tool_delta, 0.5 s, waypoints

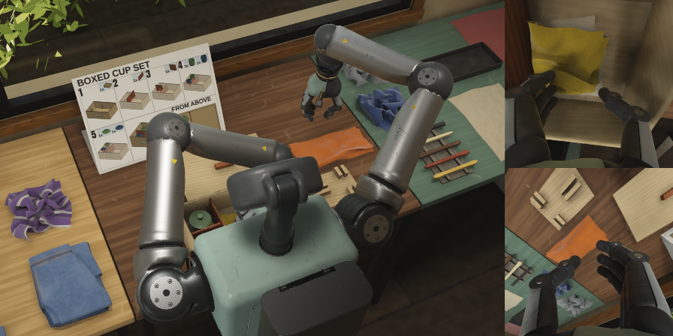R 266 1330 1274, 0 100 0, -98 0 19, 24, tips 0 -22 145, 23 20 147, 0 20 147, -23 20 147. L 109 1491 989, -6 100 -3, 90 7 43, 63, tips 0 24 145, 23 -57 147, 0 -57 147, -23 -57 146. Base. Camera 1554, 4 78 62, 100 -5 0

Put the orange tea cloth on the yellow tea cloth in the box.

R500500500500500500501t500499500i500500500m500500500r500500500 L527473419492500500501t500500500i500500500m500499500r500500500 B500500500
